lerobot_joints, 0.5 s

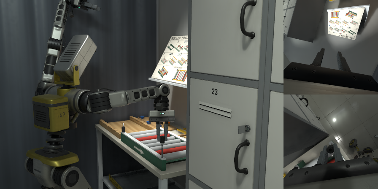R joints 74 135 -69 116 -91 102 119, 87 -588 143, -22 -20 -96, -68 73 0, 19. L joints 168 -7 130 18 111 102 163, 312 43 757, 40 -87 -28, 88 45 -13, 41. Torso joints 356. Camera -979 -1347 551, 76 63 -16, 63 -77 -1
{"right_j1.pos": 73.8, "right_j2.pos": 134.9, "right_j3.pos": -69.2, "right_j4.pos": 115.8, "right_j5.pos": -90.7, "right_j6.pos": 101.9, "right_j7.pos": 118.6, "right_grip.pos": 17, "left_j1.pos": 168.0, "left_j2.pos": -6.7, "left_j3.pos": 129.6, "left_j4.pos": 18.2, "left_j5.pos": 110.7, "left_j6.pos": 102.0, "left_j7.pos": 162.7, "left_grip.pos": 37, "t1.pos": 356.4}

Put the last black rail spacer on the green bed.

{"right_j1.pos": 73.9, "right_j2.pos": 135.0, "right_j3.pos": -71.3, "right_j4.pos": 116.3, "right_j5.pos": -91.6, "right_j6.pos": 100.2, "right_j7.pos": 119.0, "right_grip.pos": 0, "left_j1.pos": 167.9, "left_j2.pos": -6.7, "left_j3.pos": 129.6, "left_j4.pos": 18.0, "left_j5.pos": 110.7, "left_j6.pos": 102.0, "left_j7.pos": 162.8, "left_grip.pos": 37, "t1.pos": 356.3}
